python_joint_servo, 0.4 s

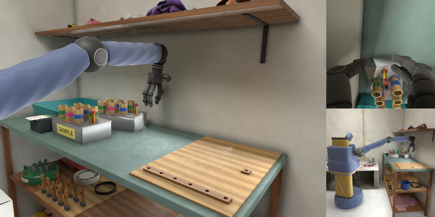R joints -39 126 -37 29 30 89 28, 607 -1111 161, 11 8 -99, -51 86 1, 60, tips 0 -42 176, 15 40 178, -15 40 178. Torso joints 390. Base. Camera -522 -525 372, 85 -49 -19, -50 -87 2
arm.servo_j([-0.682, 2.207, -0.640, 0.507, 0.516, 1.549, 0.486])
arm.gripper.move(0.060)
arm.move_thumb(0.000, -0.042, 0.176)
arm.move_index(0.015, 0.040, 0.178)
arm.move_middle(-0.015, 0.040, 0.178)
torso.move(0.390)
base.move(0.000, 0.000, 0.000)

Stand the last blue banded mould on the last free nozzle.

arm.servo_j([-0.701, 2.159, -0.576, 0.440, 0.506, 1.585, 0.440])
base.move(0.000, 0.000, -0.001)
